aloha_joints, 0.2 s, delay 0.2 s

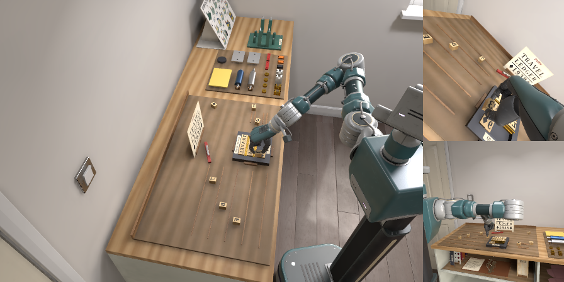R joints 87 114 -108 141 46 -49 51, 325 -355 960, -1 1 -100, 99 -15 -1, 13, tips 15 27 124, 15 66 126, 7 44 67, -10 42 59, -22 40 54. Torso joints 739. Base. Camera 623 488 2030, -8 -65 -75, -99 14 -2
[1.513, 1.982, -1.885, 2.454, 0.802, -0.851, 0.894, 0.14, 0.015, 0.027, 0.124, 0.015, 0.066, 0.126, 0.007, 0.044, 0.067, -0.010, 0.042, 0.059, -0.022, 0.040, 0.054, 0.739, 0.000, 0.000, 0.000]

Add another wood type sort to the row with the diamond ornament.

[1.506, 2.148, -1.965, 2.395, 0.733, -0.771, 0.919, 0.00, 0.015, 0.033, 0.123, 0.016, 0.061, 0.125, 0.007, 0.044, 0.067, -0.010, 0.042, 0.059, -0.021, 0.041, 0.054, 0.741, 0.000, 0.000, 0.000]
